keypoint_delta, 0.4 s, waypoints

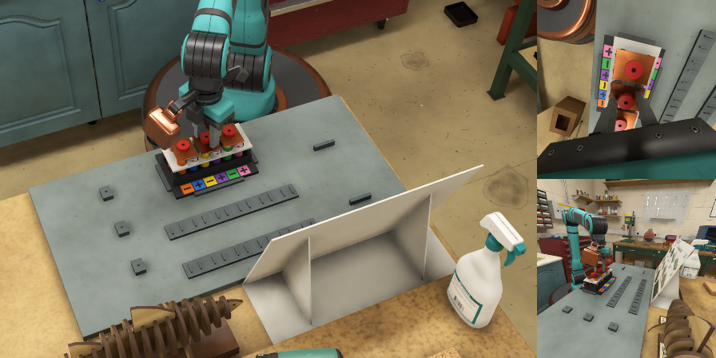R -68 1300 1194, 0 100 0, 77 0 -64, 33. Base. Camera 1411, 4 77 64, 100 -5 0

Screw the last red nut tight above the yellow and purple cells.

R499499501492501447509501551 B500501500
